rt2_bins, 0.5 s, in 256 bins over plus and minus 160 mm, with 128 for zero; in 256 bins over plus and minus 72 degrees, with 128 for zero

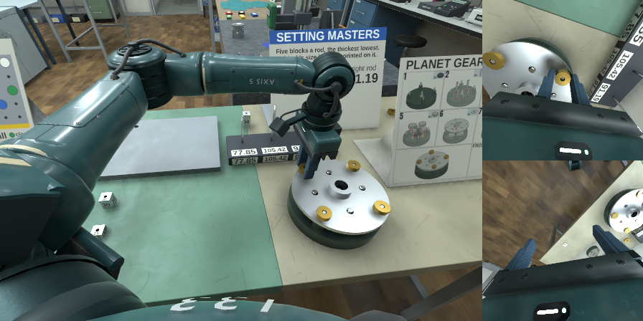R 382 -291 335, 0 0 -100, 0 100 0, 110. L 486 103 83, 1 0 -100, 77 64 1, 30. Base. Head 30 43. Camera 100 42 447, 63 37 -69, 51 -86 0

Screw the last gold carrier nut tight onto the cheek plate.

0 128 128 128 128 128 128 0 127 128 127 127 128 213 165 128 128 128 128 128
